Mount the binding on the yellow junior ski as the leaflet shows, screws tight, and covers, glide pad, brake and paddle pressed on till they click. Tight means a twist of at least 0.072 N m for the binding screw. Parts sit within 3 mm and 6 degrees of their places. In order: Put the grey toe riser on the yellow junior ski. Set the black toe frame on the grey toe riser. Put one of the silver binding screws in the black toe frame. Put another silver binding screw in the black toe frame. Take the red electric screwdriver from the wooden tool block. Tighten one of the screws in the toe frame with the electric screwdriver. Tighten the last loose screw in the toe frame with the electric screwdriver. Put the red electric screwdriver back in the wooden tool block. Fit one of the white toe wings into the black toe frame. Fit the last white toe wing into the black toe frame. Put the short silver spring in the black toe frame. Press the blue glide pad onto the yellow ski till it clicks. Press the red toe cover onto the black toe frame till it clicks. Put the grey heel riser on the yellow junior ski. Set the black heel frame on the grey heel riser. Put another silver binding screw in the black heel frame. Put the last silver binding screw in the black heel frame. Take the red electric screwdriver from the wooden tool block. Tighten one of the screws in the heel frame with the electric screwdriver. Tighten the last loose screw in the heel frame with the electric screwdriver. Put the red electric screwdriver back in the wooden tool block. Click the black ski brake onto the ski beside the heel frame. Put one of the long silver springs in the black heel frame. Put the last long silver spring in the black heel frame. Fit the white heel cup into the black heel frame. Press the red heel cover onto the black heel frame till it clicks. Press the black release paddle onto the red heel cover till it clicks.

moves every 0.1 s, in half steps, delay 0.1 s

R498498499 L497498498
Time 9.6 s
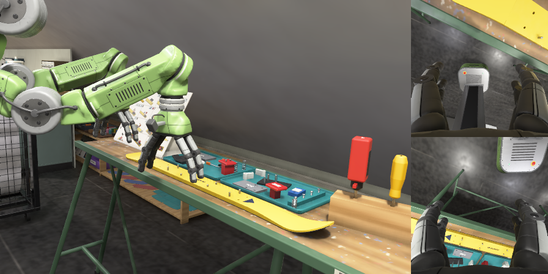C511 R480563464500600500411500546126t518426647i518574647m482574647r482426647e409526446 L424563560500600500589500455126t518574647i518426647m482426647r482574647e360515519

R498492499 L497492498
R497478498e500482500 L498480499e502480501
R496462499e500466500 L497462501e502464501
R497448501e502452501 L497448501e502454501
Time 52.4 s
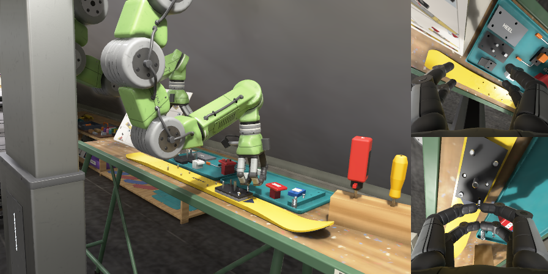C511 R537581495512599493546501589003t518490631i518509630m482508631r482494631e473538451 L474560599500600500594500466094t518555647i518445647m482445647r482555647e424514542

R496500497
R494502499
hold
R498504500
R498506500
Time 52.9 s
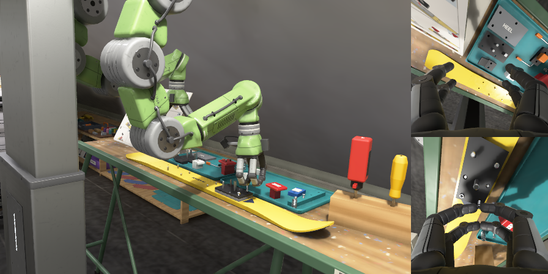C511 R537582495512599493546501589003t518490631i518509630m482508631r482494631e473539450 L474560599500600500594500466094t518555647i518445647m482445647r482555647e424514542

R498508498
R498506498
R500506498
R500508500
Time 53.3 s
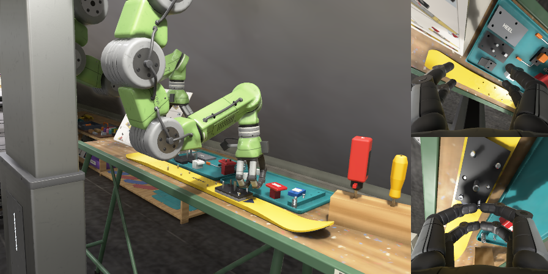C511 R537583495512599493546501589003t518490631i518509630m482508631r482494631e473539450 L474560599500600500594500466094t518555647i518445647m482445647r482555647e424514542

R498510500
R498508500
R500508498502500498500
R498506498
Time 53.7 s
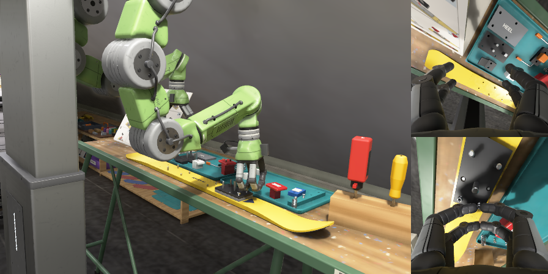C511 R537585496512599493545500589003t518490631i518509630m482508631r482494631e472539450 L474560599500600500594500466094t518555647i518445647m482445647r482555647e424514542

hold
hold
Rr500501499
R498498498t500499500i500500499m500501499r500499499
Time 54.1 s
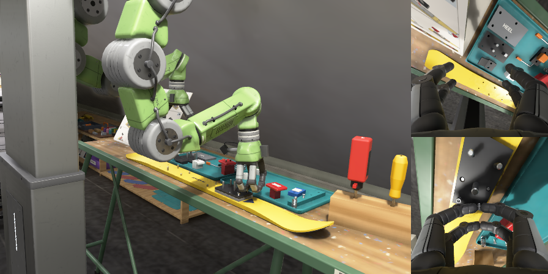C511 R537586496513599494546500589004t518490630i518510631m482508631r482494631e472540449 L474560599500600500594500466094t518555647i518445647m482445647r482555647e424514542

R498496498t500497500i500503500m500505500r500494500
Rt500495500i500505500m500507500r500492500
R500496500r500493500
R500494500
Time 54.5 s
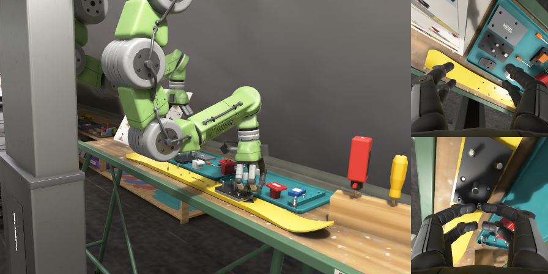C511 R537586495513599494546500589010t518487630i518513631m482512630r482488630e472539449 L474560599500600500594500466094t518555647i518445647m482445647r482555647e424514542

R500484500r500498500
R498474498m500501500
R498472498
R498474500
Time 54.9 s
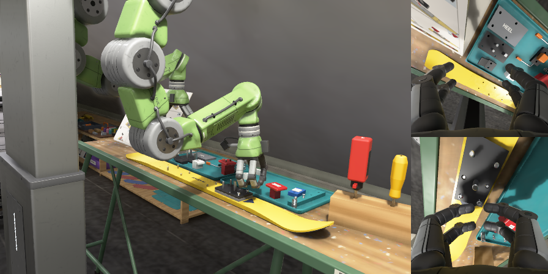C511 R537582496513599494545499589014t518485630i518515631m482515630r482485630e472539450 L474560599500600500594500466094t518555647i518445647m482445647r482555647e424514542

R498484500
hold
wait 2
Rt500498503i500503503m500502503r500497503
Rt500486512i500515512m500514512r500485512
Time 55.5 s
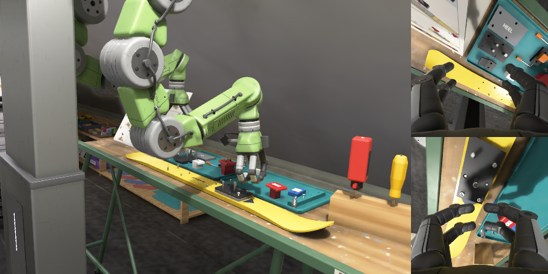C511 R537580496513599494546500589014t518485630i518515631m482515631r482485630e473538450 L474560599500600500594500466094t518555647i518445647m482445647r482555647e424514542

Rt500467518i500536518m500536518r500464518
Rt500452513i500548513m500548513r500452513
Rt500460505i500543504m500544504r500457504
Rt500472498i500527498m500527498r500473498
